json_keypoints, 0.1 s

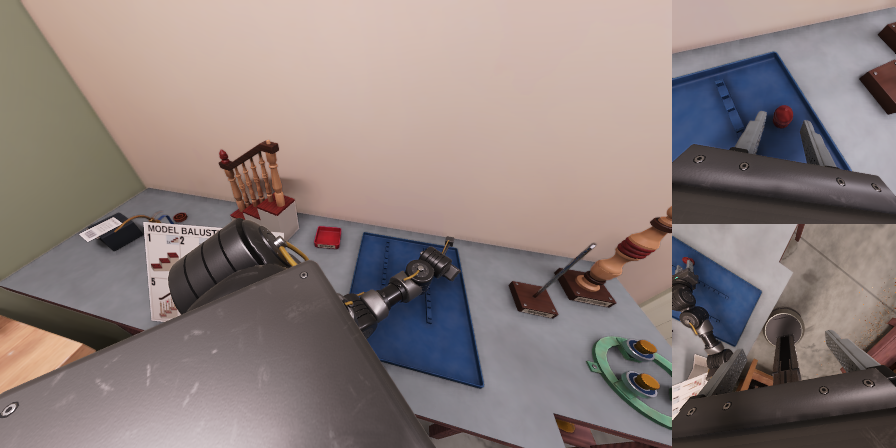R 444 -108 565, 0 0 -100, 0 -100 0, 110. L 706 310 70, 70 10 -71, 14 -99 0, 49. Base. Head 60 42. Camera 92 73 758, 37 64 -67, 87 -50 0
{"right": {"points": [444.7, -107.5, 685.1, 444.5, -42.6, 565.1, 444.4, -172.6, 565.2]}, "left": {"points": [622.0, 298.1, 155.1, 710.8, 275.7, 70.4, 701.5, 343.6, 70.4]}, "base": [0.0, 0.0, 0.000], "head": [1.047, 0.739]}

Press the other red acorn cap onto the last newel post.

{"right": {"points": [444.3, -107.8, 685.3, 444.0, -42.9, 565.2, 444.0, -172.9, 565.3]}, "left": {"points": [623.0, 297.6, 153.6, 711.9, 275.2, 68.9, 702.6, 343.1, 69.0]}}
